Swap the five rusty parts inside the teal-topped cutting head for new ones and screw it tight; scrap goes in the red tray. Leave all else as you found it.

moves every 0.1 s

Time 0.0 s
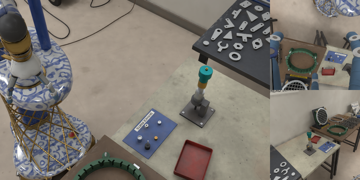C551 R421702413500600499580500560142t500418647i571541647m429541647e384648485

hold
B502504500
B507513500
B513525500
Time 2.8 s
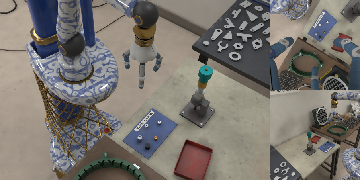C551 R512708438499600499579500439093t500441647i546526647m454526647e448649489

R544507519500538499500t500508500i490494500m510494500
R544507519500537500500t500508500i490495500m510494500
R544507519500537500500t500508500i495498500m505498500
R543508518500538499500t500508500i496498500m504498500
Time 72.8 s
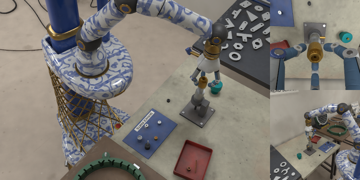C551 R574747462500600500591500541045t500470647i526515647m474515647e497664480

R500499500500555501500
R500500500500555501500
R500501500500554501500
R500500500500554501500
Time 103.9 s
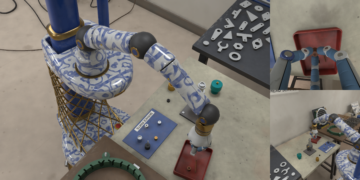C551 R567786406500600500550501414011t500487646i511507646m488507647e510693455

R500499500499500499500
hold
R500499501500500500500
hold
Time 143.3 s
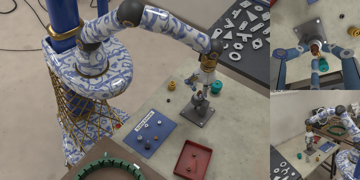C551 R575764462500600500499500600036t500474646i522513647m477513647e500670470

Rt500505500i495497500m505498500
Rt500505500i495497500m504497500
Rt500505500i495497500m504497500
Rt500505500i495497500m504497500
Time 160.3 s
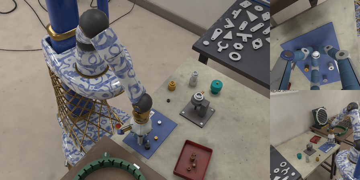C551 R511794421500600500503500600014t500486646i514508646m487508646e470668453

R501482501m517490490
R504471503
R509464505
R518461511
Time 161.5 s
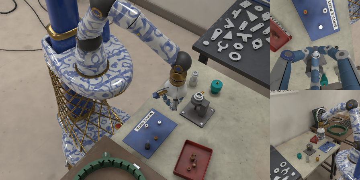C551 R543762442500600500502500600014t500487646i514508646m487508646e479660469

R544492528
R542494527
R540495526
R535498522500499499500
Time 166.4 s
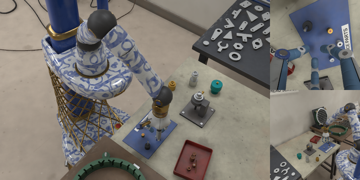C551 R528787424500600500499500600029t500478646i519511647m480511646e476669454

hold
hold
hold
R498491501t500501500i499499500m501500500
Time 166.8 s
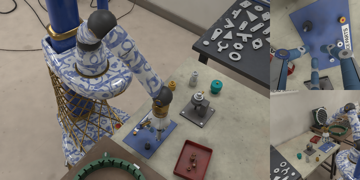C551 R528786424500600500499500600029t500478646i519511647m480511646e476669454

R493483502500501500500t500502499i497498499m503499499
R483482504t500507497i491495496m509495496
R474486505500501500500t500501500i498499500m502499500
R468493507t500505498i493496497m507496497
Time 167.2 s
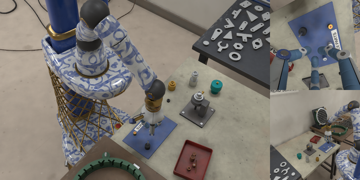C551 R520779426500600500501500600018t500482645i514508645m485508645e470664459

R465501508t500498502i504502502m497502502
R471510506
R479516504500501500500
R488517502
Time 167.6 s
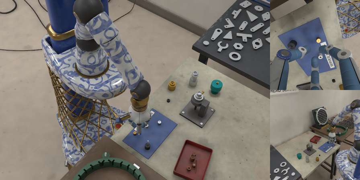C551 R509784428500600500502500600023t500480647i517510646m483510646e465661462

R495514502
R499508501
R500503500
hold
hold
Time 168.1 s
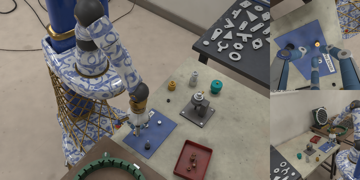C551 R508788428500600500502500600023t500480647i517510646m483510646e466662460

R496500501500501500500
R492500502500502500500
R494500501
hold
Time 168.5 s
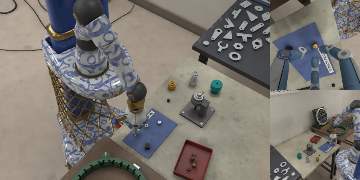C551 R506788429500600500503500600023t500480647i517510646m483510646e465662460

hold
hold
R500505500
R500511500
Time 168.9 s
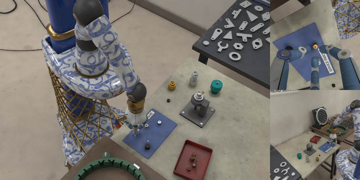C551 R506789429500600500503500600023t500480647i517510646m483510646e465662460

R500514500
R500515500
R500513500
R500510500
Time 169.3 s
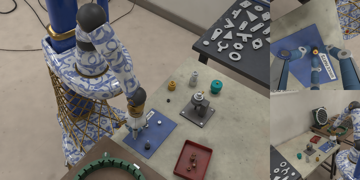C551 R506795429500600500503500600023t500480647i517510646m483510646e468665456

R500505501
hold
hold
hold
Rt500505500i496498500m504498500
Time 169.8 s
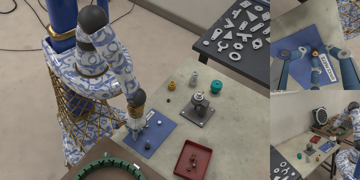C551 R506796429500600500503500600023t500480647i517510646m483510646e468666455

hold
Rt500505500
Rt500505500i496498500m504498500
Rt500505500i496498500m504498500
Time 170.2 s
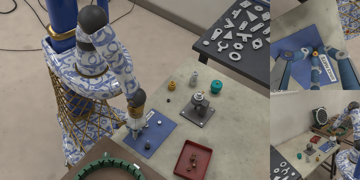C551 R506796429500600500503500600015t500485647i514508646m487508646e468666455

Rt500505500i496498500m504498500
Rt500501499i499499499m501499499
Rt500505497i494496496m506496496
Rt500509495i489493493m511493493
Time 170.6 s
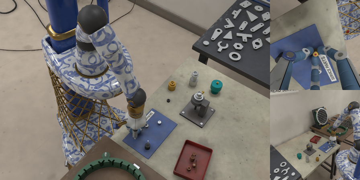C551 R506796429500600500503500600011t500488647i512507647m488507646e468666455

Rt500511494i486492492m513492492
R500496500
R500488500
R506480502
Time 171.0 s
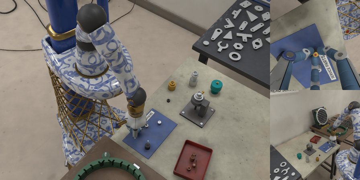C551 R506794429500600500503500600009t500489646i511507646m489507646e467665456

R515475507
R524473512
R532473516
R538475518501499500500
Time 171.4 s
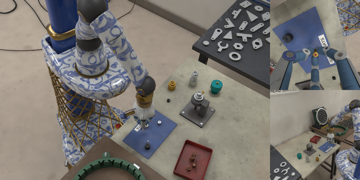C551 R516782434500600499503501600009t500489646i511507646m489507646e469660464

R541476519
R542478520
R542479520500499500500
R543480520
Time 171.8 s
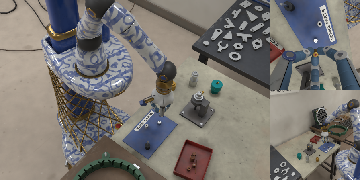C551 R534772443500600500502500600009t500489646i511507646m489507646e475660468

R543481520
R543482521501499500500
R543483521
R542484520
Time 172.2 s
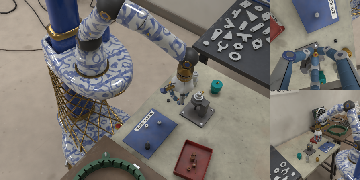C551 R553764452500600500501500600009t500489646i511507646m489507646e484662469

R541485519
R537488517500499500500
R531492515
R524496512
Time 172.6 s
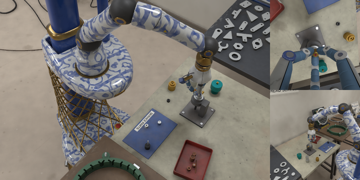C551 R569759460499600500500500600009t500489646i511507646m489507646e494667469

R517501508
R510503504500499499500
R504502502
hold
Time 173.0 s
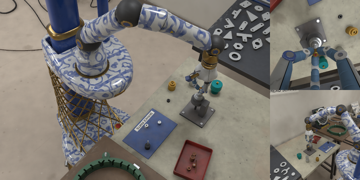C551 R575759462500600500499500600009t500489646i511507646m489507646e498669470

R499500500
hold
hold
R500504499
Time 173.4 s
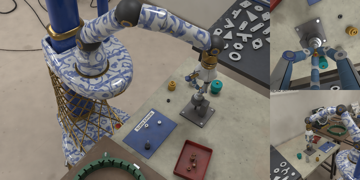C551 R574759462500600500499500600009t500489646i511507646m489507646e498669470

R499508498
R499508498
R499507499
R500506500
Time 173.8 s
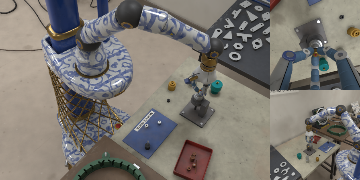C551 R574763462500600500499500600009t500489646i511507646m489507646e499670469

R500504500
hold
hold
Rt500507497i490495495m510495495
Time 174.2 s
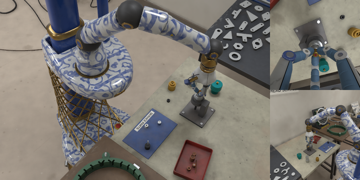C551 R574764462500600500499500600008t500489646i511507646m489507646e499671468

Rt500502499i497498499m503498499
Rt500499500i501500500m499500500
R500501500500499500500t500499500i501501500m499501500
R500501500500500500500t500498500i502501500m499501500
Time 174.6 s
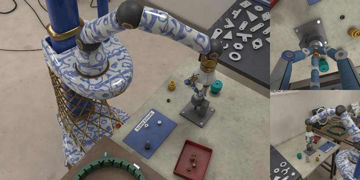C551 R574764462500600500499500600012t500488646i513508646m487508646e499671468

R500499500t500498500i502501500m499501500
R500489500t500493500i505503500m495502500
R500480500t500488500i510505500m490506500
R500478505500498500500t500483500i514508500m486508500
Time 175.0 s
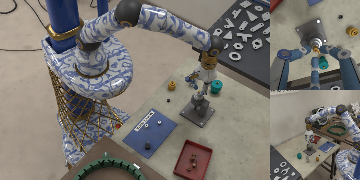C551 R574758462500600500499500600028t500479646i519511646m481511646e498669469

R501481513500496500500t500486500
R501489525500494500500
R502499536500494500500
R503509544500494500500
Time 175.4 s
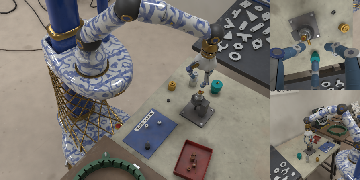C551 R575756474500600500491500600049t500467646i528516646m472516646e497667474

R503515549500494500500
R502519549500495500500
R502520546500495500500
R502520538501494500500
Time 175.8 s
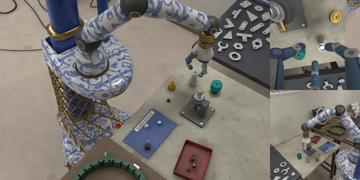C551 R576764495500600499482501598049t500467646i528517646m472516647e503667480

R502519530501494500500
R501517520500494500500
R500514512500495500500
R500508505501497500500
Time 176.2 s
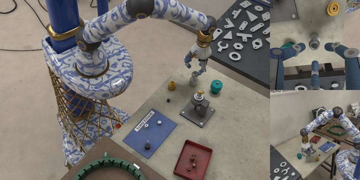C551 R577771503500600500474500597049t500467646i528517646m472516647e507670482

hold
hold
hold
R500508499
R500517498
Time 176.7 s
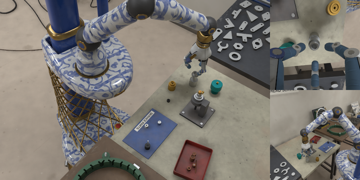C551 R577772503500600500474500596049t500467646i528517646m472516647e508671482

R501524498
R501528498
R500530499
R499528500
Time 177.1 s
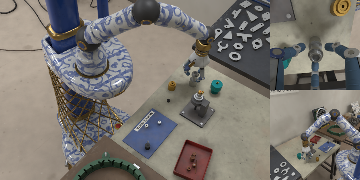C551 R577785502500600500474500596049t500467646i528517646m472516647e513677480

R499522500
R499515501
R500508500
hold
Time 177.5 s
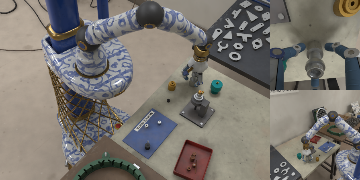C551 R577792502500600500474500596049t500467646i528517646m472516646e516680480

hold
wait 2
Rt500502500i498499500m502499500
R499499500t500504500i496498500m504497500
Rt500504500
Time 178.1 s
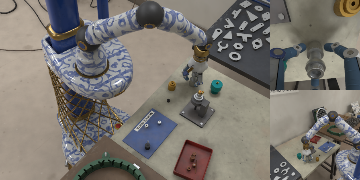C551 R577792502500600500474500596044t500470646i526515646m474515647e516680480

Rt500504500i496498500m504497500
Rt500504500i496498500m504498500
Rt500504500i496498500m504498500
Rt500504500i496497500m501500500
Rt500504500i496497500
